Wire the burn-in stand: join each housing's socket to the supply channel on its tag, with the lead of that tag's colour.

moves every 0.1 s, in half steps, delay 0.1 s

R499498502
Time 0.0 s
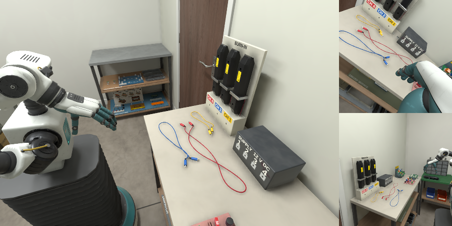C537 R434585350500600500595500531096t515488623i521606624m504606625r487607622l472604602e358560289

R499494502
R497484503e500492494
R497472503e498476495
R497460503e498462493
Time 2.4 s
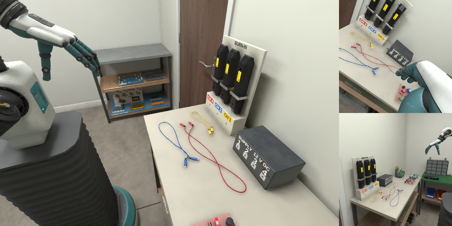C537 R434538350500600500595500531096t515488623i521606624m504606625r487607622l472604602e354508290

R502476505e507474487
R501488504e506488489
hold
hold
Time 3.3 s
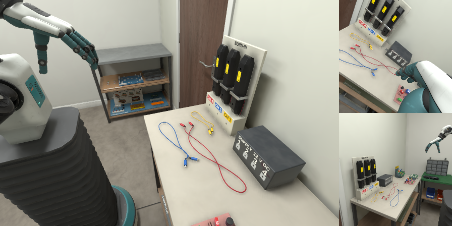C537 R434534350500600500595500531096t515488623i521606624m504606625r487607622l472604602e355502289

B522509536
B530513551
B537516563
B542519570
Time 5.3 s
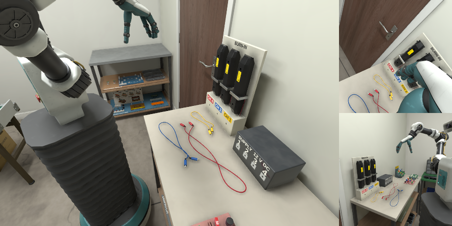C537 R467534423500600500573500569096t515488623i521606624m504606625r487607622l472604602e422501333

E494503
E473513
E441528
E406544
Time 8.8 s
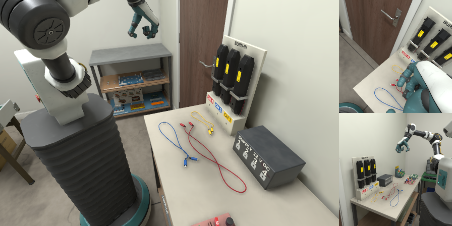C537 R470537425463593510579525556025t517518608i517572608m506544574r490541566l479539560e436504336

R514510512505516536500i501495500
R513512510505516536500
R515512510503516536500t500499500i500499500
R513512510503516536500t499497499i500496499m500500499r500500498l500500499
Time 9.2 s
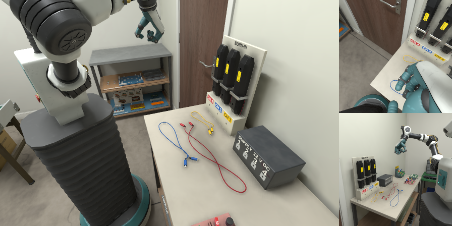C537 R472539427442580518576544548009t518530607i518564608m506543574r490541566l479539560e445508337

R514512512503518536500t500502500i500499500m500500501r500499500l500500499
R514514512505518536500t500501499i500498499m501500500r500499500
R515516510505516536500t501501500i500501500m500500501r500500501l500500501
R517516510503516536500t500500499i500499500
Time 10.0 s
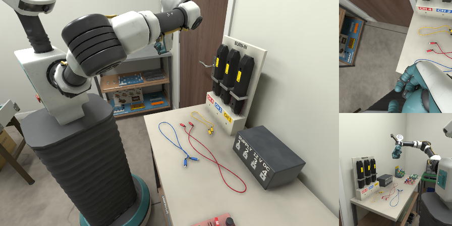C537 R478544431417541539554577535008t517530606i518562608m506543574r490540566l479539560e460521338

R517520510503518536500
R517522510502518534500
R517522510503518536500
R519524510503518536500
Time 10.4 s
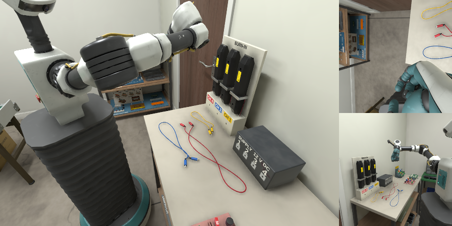C537 R482548433415519550537588530007t517531606i518563608m506543575r490540566l479539560e465530338

R519526510502518534500
R519528510502518534500
R517528510503518536500
R517528508503518536500
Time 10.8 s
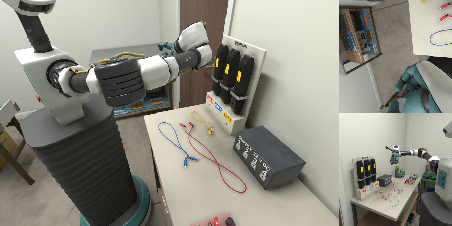C537 R486553435421497561518594528007t517531606i518563608m506543575r490540566l479539560e468540336

R517528508503518536500
R519528508503518536500
R519530510500518534500
R519532510500518534500
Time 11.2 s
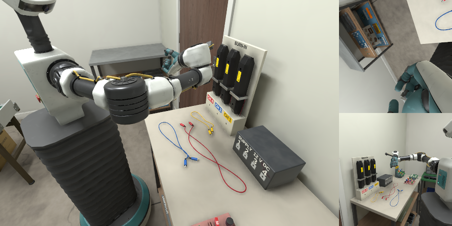C537 R491559436433476570497596529007t517531606i518563608m506543575r490540566l479539560e470551335

R517532510503520536500
R517532508503520536500
R519532508502520534500
R519532510502518534500
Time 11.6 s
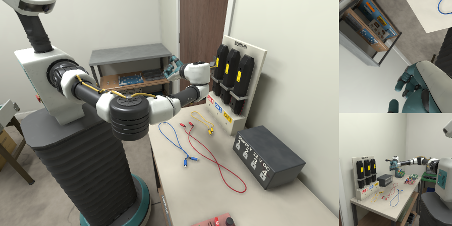C537 R496565438451460577477592533007t517531606i518563608m506543575r490540566l479539560e470563334

R517534510503518536500
R517534510502518534500
R519534508502520534500e484574498
R521534507503520536500e478584503
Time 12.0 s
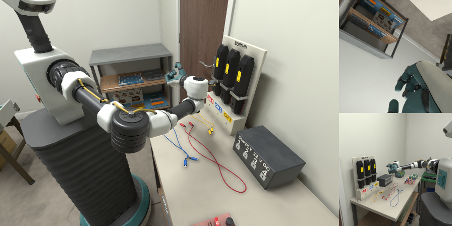C537 R501572439472449581460583538007t517531606i518563608m506543575r490540566l479539560e468573333

R521534507503520536500
R521536507502518534500
R519536508502518534500
R521534507505520536500
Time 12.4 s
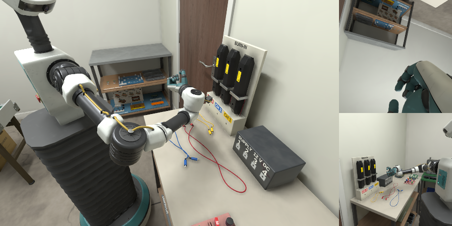C537 R506579440497444583446570546007t517531606i518563608m506543575r490540566l479539560e464587333

R521534505503520536500
R521534505503518536500
R521534505504518534500
R523534505504520534500
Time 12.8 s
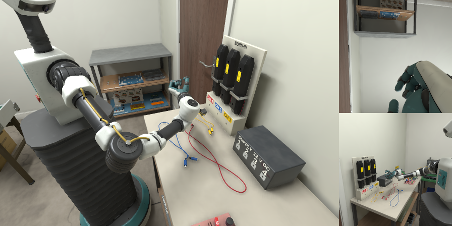C537 R512587441523444580437554556007t517531606i518563608m506543575r490540566l479539560e459596333

R523536503505520536500
R523534503505518536500
R521534503505518536500
R523534503505518536500
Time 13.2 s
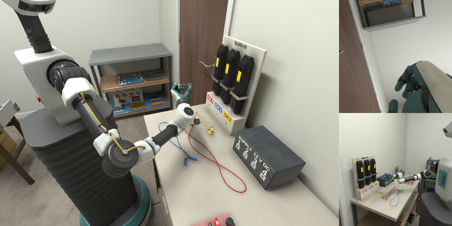C537 R518595441546450573434536566007t517531606i518563608m506543575r490540566l479539560e454605335

R523536503505518536500
R524536501505520536500
R524534501504520534500
R522534501507518535500
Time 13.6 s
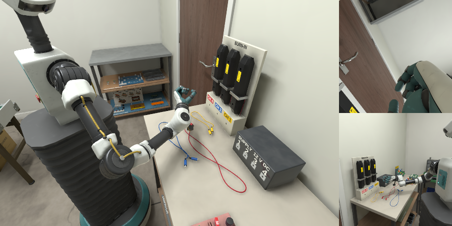C537 R524603441567462564437517576007t517531606i518563608m506543575r490540566l479539560e449613338

R522534501507518535500
R522534499507518535500
R522534499506518533500
R522534499507518535500
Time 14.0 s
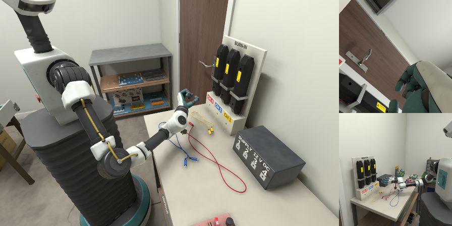C537 R529611440582478553445498584007t517531606i518563608m506543575r490540566l479539560e444619341

R522534499507518535500
R520532499507518535500
R520532499509518535500
R520532497509518535500
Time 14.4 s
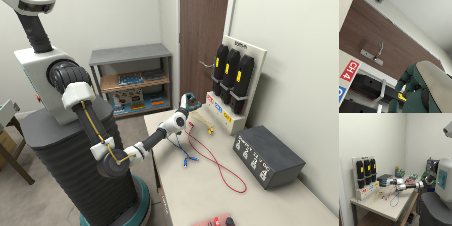C537 R534619439591497541459482589007t517531606i518563608m506543575r490540566l479539560e441624345

R520532497509516535500
R518534500509516535500
R520532499508518533500
R520530497508518533500
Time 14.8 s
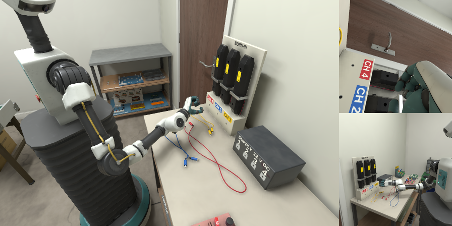C537 R539627437593518531476468592007t517531606i518563608m506543575r490540566l479539560e440627349

R518528496509520535500
R516526498511518535500
R514522498508516529500
R508514499504510516500
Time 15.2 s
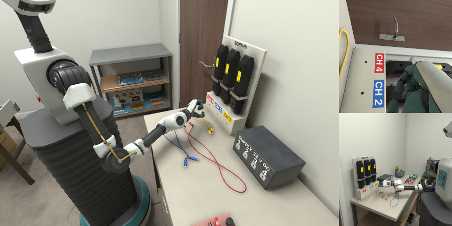C537 R542634436590539521497458591007t517531606i518563608m506543575r490540566l479539560e440630354

R500502502501504506500
hold
R498496502
hold
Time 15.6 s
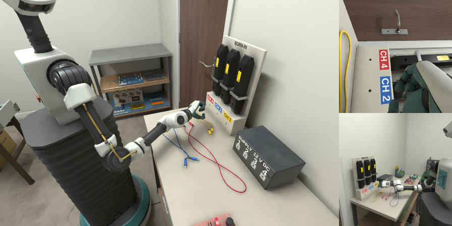C537 R543637436587546518505457590007t517531606i518563608m506543575r490540566l479539560e440631356

R502502500501502504500
R506510499506508517500
R512520498510516529500
R514524498510518533500
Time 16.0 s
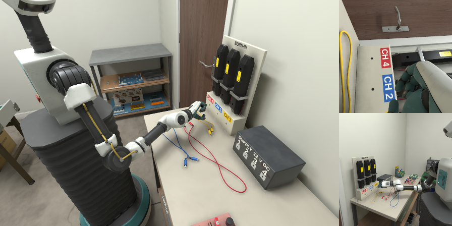C537 R544639435584552516511455588007t517531606i518563608m506543575r490540566l479539560e440631357

R514524498508518533500
R512522496509520535500
R512518496511520535500
R512518496510520533500
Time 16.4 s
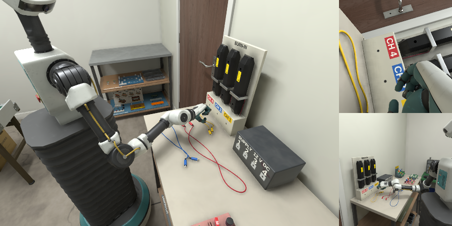C537 R547645434571570509534455582007t517531606i518563608m506543575r490540566l479539560e442632361

R512516496510518533500
R510514497510520533500
R510512497508520533500
R508512497508520533500
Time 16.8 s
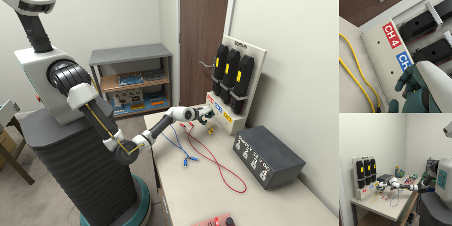C537 R549649433554584507555459573007t517531606i518563608m506543575r490540566l479539560e446631366

R510508497510520533500
R510508497511520535500
R508506497509520535500
R508502497508518533500
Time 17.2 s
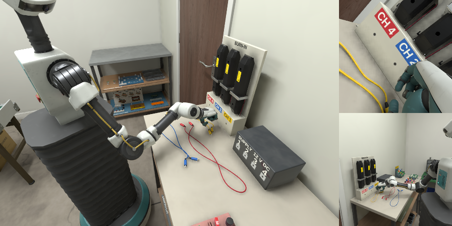C537 R550653432533594507573470561007t517531606i518563608m506543575r490540566l479539560e451630370

R506502497508518533500
R506500497510518533500
R506498497510518533500
R506498497508516529500
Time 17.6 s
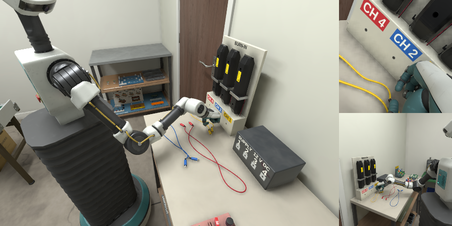C537 R551654432510599511586486549007t517531606i518563608m506543575r490540566l479539560e457627374

R504498498507514525500
R502496500507512521500
R500494500504508516500
hold
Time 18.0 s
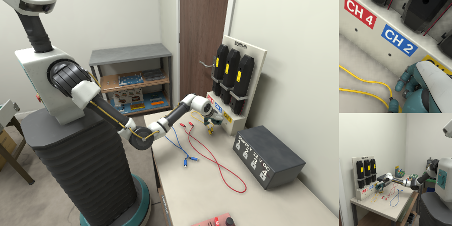C537 R552654432494599516591499541007t517531606i518563608m506543575r490540566l479539560e462623377

hold
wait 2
R496496501
R494494501
hold
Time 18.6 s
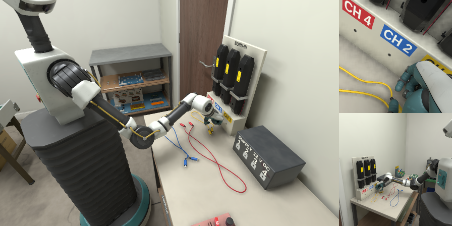C537 R552654432493598516592501540007t517531606i518563608m506543575r490540566l479539560e463623378

hold
hold
R495512509500502500500
R492526517502504500500
R490536519502506500500
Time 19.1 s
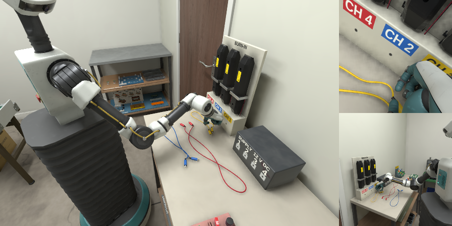C537 R551656433492598516592501539007t517531606i518563608m506543575r490540566l479539560e462623378

R492536515
R495530509500504498500
R497522504
hold
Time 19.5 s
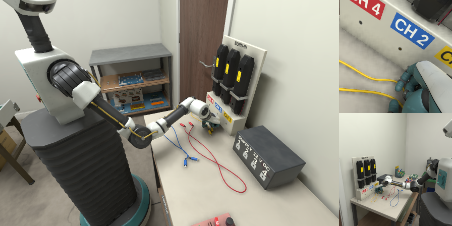C537 R550663435494598517593500536007t517531606i518563608m506543575r490540566l479539560e459626382

hold
Ri500499500
hold
R498498500t500505500i500495500
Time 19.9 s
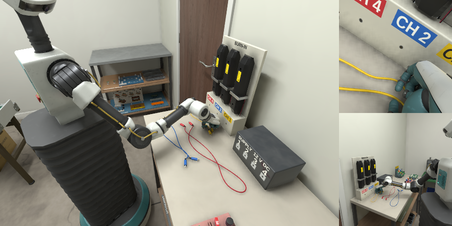C537 R550664435494598517593500536007t517531606i518563608m506543575r490540566l479539560e459627383

hold
Ri500495500
Ri501495500
Rt500501500i501495500
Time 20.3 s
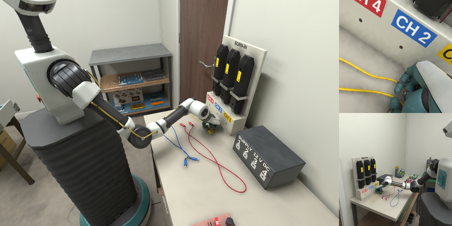C537 R551664435494598517593499536000t518536606i518558608m506543574r490540566l479539560e459626383

Rt500501500i501494500
R496500501t500497500i500494499
Ri500494499
Ri501495499
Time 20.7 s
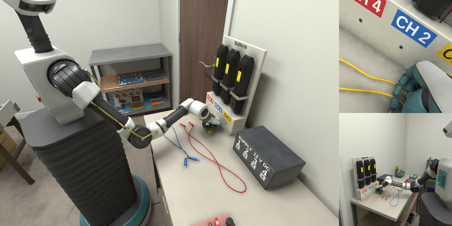C537 R551664435494598517593499536000t517535606i519553608m506543574r490540566l479539560e459627383

Rt500500499i500499499
R496500499t500504499i500498498m500500499r500500499l500500499
Rt501507498i501496497m500500497r500500497l500500497
Rt501507497i501494497
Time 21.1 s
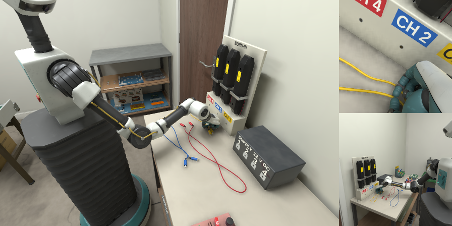C537 R550664435494598517593499536000t518536606i519551607m506543574r490540566l479539559e459627383

Rm500500497r500500497l501500497
R496500501m500500497r500500497
Rt500506497m500500497r500500497l501500498
Rm500500497r500500497l500500498
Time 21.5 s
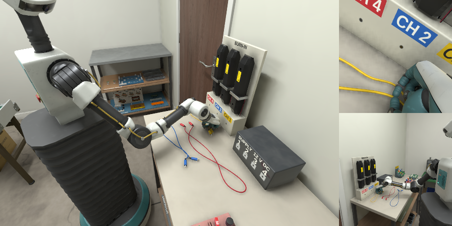C537 R550664435494598517593499536000t518536606i519551608m506543570r490540562l479539556e459627383

Rm500500497r500500497l500500498
Rt501507497m500500497l500500498
Rm500500497r500501498l500501498
R487500496500492500500m500500497
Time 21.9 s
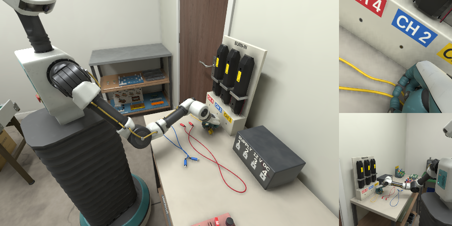C537 R550664435494598517593499536000t518536606i519551608m506543566r491540559l479540553e459627383

R477500491500482500500m500501498r500501498l500501499
R464500484500472502500r499501499l500501499
R457500479500464502500m500501499r499501499
R453500476500460500500r499501499l500501499
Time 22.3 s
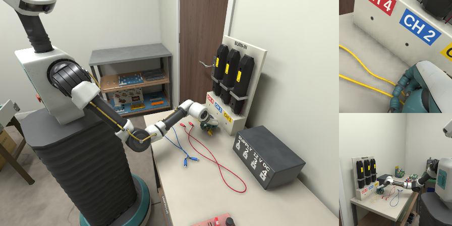C537 R546664433492598516587499549000t518536606i519551608m506544563r490541557l478541551e458626377

R455500476500460500500r500501499
R468500484498472502500r500502499
hold
hold
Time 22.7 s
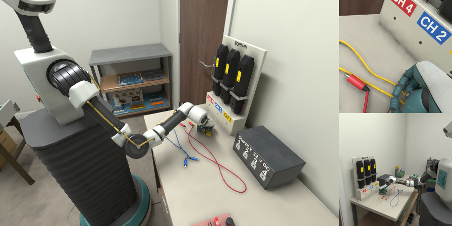C537 R539664429488598514574500567000t518536606i519551608m507545563r490543556l478542551e458624366

R496500501500500500500
hold
hold
Ri502493496
